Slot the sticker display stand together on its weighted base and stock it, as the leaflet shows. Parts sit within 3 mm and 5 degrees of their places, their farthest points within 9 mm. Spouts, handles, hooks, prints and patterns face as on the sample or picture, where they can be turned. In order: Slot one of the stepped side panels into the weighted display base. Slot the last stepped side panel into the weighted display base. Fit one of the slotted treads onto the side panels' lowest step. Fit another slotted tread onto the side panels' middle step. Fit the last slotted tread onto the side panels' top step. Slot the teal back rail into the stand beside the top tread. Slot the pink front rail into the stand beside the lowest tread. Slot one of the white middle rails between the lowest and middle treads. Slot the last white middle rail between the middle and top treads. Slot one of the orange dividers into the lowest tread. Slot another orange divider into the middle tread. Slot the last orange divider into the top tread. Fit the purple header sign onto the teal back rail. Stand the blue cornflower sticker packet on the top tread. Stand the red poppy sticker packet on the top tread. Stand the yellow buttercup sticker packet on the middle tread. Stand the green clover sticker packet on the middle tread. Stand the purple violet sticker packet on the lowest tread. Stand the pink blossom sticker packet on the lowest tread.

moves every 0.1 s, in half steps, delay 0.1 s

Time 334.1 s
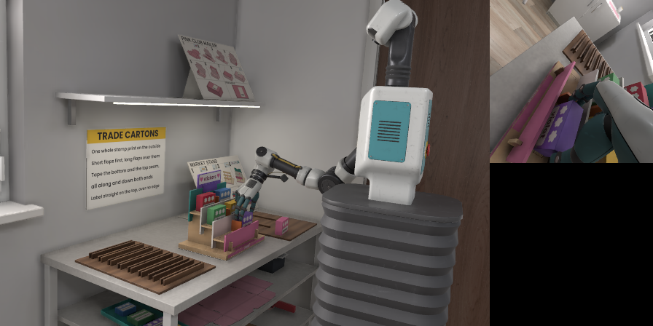C508 R509610678483598509452500413082t515499624i524596625m506596625r490543556l478542551e587567646

Ri500502500m500503500r501497504l501497503
Rt500498500m500501500r500499505l501499503
Rr500499503l500500504
Rr500500502l501499505
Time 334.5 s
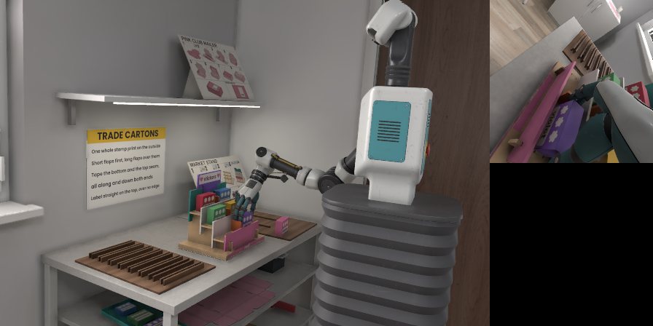C508 R510610678483598509451500413092t515493624i523600625m506600625r490541559l478540553e587567646

Ri500501500r500500502
Rr500500502l501499503
Rr500500502
Rr500500502
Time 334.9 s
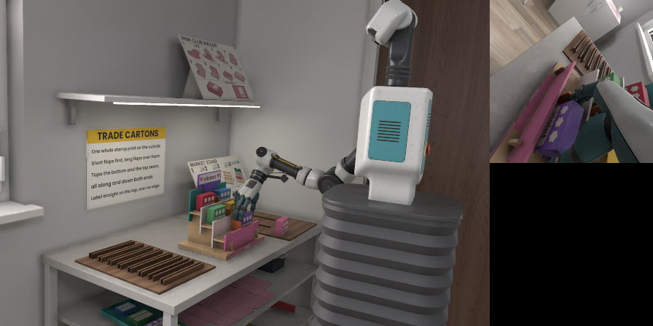C508 R510610678483598509451500413092t515493624i523601625m506600625r490541563l479539559e587567646

Rr500500502l500500501
Rr500500502
R500488498
R500474498
R509458494
R523444488
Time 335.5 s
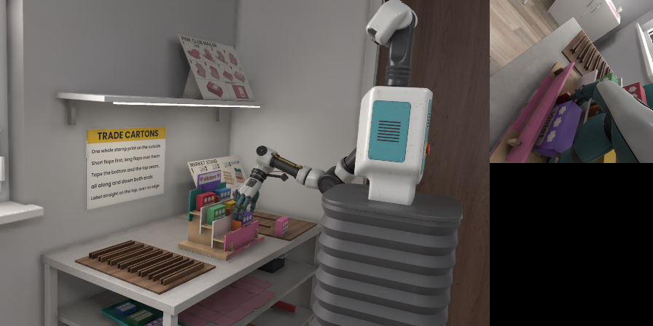C508 R509608678483598509452500413092t515493624i523601625m506600625r490541566l479539560e587567647

R542448503502500502500
R561468533501498504500
R575488560503496507500
R577500571505494507500
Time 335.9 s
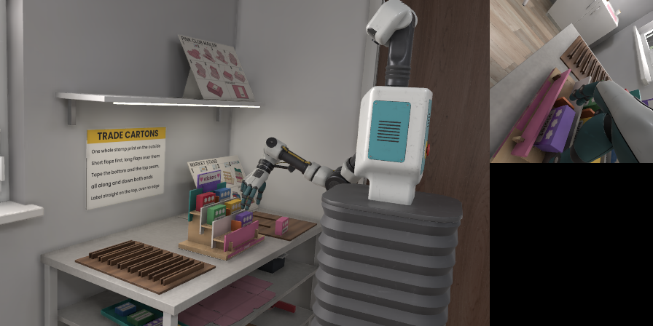C508 R517599680481598510452500412092t515493624i523601625m506600625r490541566l479539560e596567652

R576506575504494509500
R572514572504494509500
R572522572505494507500
R571528570505496507500
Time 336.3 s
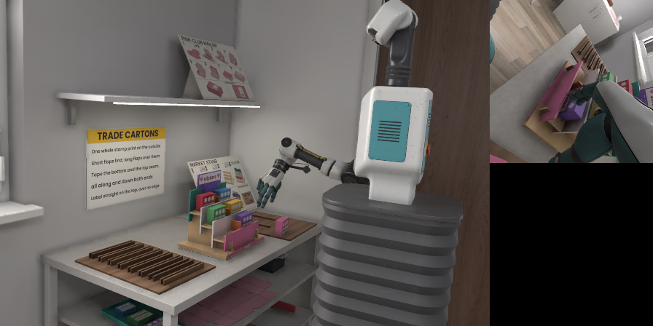C508 R533601696475596512456500410092t515493624i523601625m506600625r490541566l479539560e612561663

R569534567503496507500
R568538565503496507500
R552536550503496505500
R528532525504498503500
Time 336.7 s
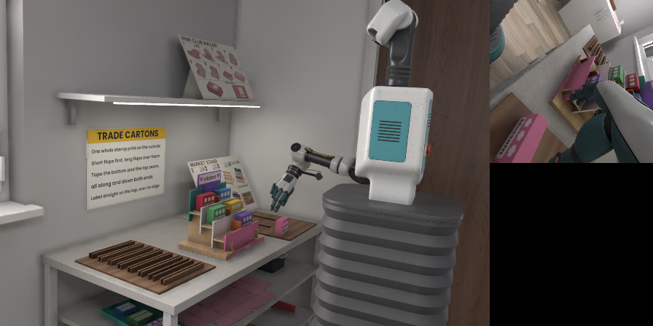C508 R547608711470594513459499409092t515493624i523601625m506600625r490541566l479539560e618555668

R511524506
hold
hold
hold
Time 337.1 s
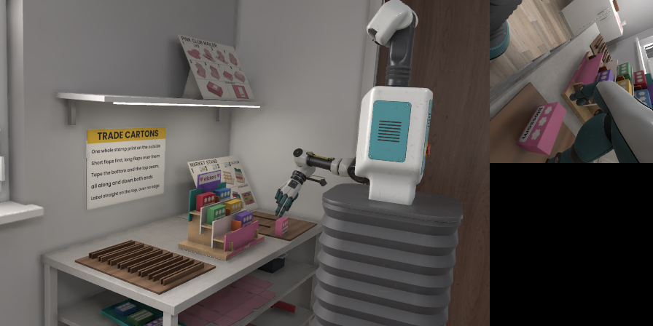C508 R550614715468594514460500409092t515493624i523601625m506600625r490541566l479539560e617555668

hold
R500508498
R498520498
R496530497
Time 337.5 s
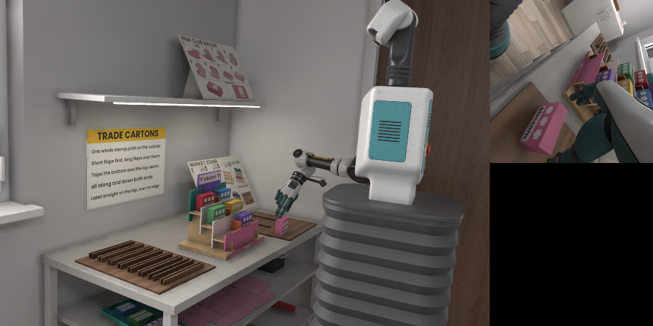C508 R550615715469594514459500409092t515493624i523601625m506600625r490541566l479539560e617555668

R499532496
R501526496
R501516496
R500506498
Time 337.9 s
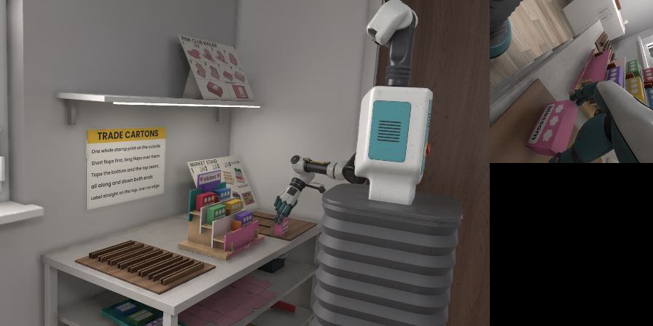C508 R550621715468594514459500409092t515493624i523601625m506600625r490541566l479539560e612556667

hold
hold
Rt500506500i500495500m500495500
hold
Rt499505500i500495500m500495500
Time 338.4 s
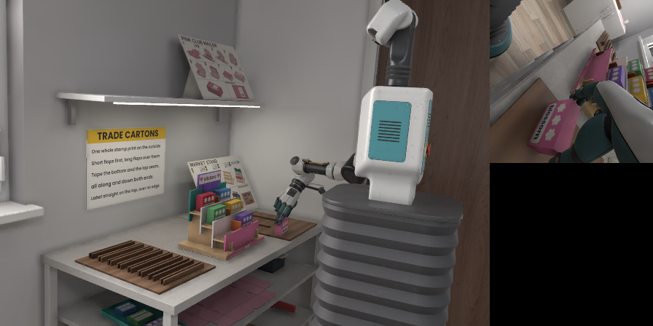C508 R550623715469594514459500409089t516495624i523599625m506599625r490541566l479539560e611556666

Rt499505500i500495500m500495500
Rt499500500i501500500m500500499
Rt500506501i500499500m500499500l500500499
Rt501511501i500497501m500497500r500500498l500500498
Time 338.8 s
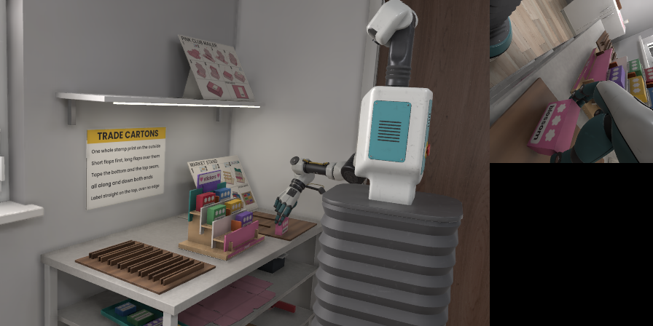C508 R550623715469594514459500409081t515498624i524595625m506595625r490541566l479539560e611556666

Rt501514501i499494501m500494500r500500497l501500497
Rr500500497l501501497
Ri499493501m500493500r500500497
Rr500500497l501501498
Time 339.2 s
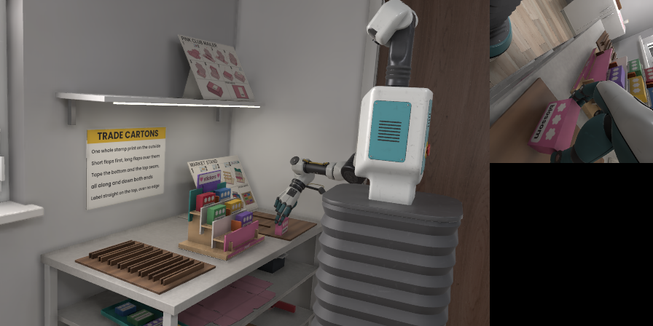C508 R550623715469594514459500409079t515501625i523595626m506595625r490541563l479539556e611556666

Rr500500497l500500498
hold
Rr500501497l500500498
hold
Rr500501498l500501498
hold
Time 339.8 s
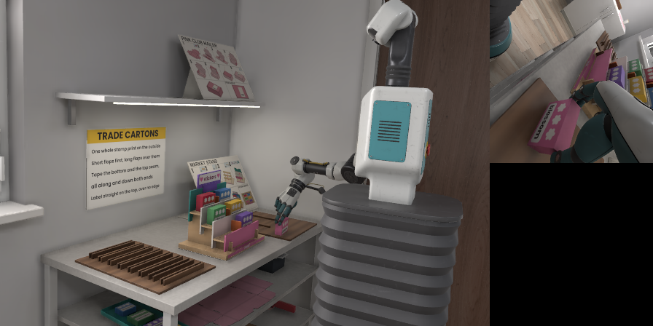C508 R550623715469594514459500409079t515500625i523595626m506595625r490541558l479540553e611556666

R501488496r499501498l500501499
R501478496
R503468496
R503462496
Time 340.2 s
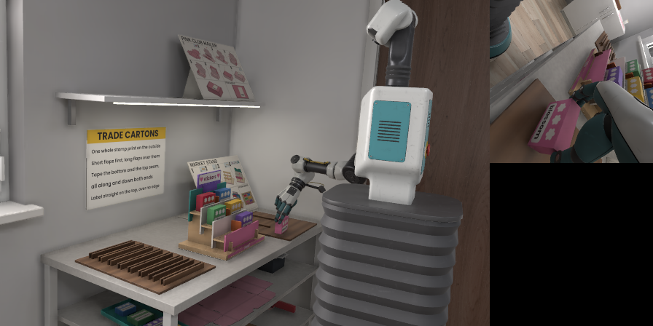C508 R550620715469594514459500409079t515500625i523595626m506595625r490542556l478541551e612556667

R501462496
R501468496
R500480498
hold
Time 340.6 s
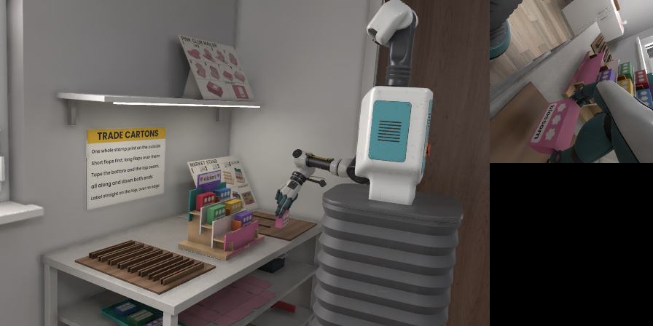C508 R550614715469594514459500409079t515500625i523595626m506595625r490542556l478541551e617555668

hold
R501496496
hold
R501492496
R497482493
